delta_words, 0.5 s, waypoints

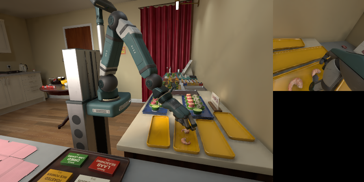R 201 287 518, 36 92 14, 36 0 -93, 27, tips 16 18 107, 16 75 108, 6 44 74. Base. Camera 314, -1 23 97, 100 4 0

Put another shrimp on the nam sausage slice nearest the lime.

R down 28 near 1 tipaway 1 cw 4 tipright 4 open 2t500499500i500502500m500500499 B500500500
